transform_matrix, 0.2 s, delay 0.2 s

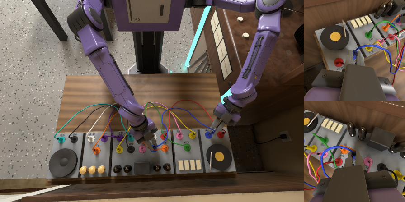R 724 5 103, 52 37 -77, 58 -82 0, 11. L 667 280 103, 58 -40 -71, -57 -82 0, 12. Base. Camera 798 -12 802, -37 2 -93, 3 100 2
right matrix: 0.628 0.577 0.521 0.724 0.444 -0.817 0.369 0.005 0.639 0.000 -0.770 0.103; gripper: 0.011
left matrix: 0.581 -0.566 0.585 0.667 -0.401 -0.824 -0.400 0.280 0.708 -0.002 -0.706 0.103; gripper: 0.012
base: 0.000 0.000 0.000

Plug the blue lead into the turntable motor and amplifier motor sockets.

right matrix: 0.628 0.577 0.522 0.724 0.443 -0.817 0.369 0.005 0.639 0.000 -0.769 0.094; gripper: 0.000
left matrix: 0.580 -0.566 0.586 0.667 -0.402 -0.824 -0.400 0.280 0.709 -0.003 -0.705 0.092; gripper: 0.000
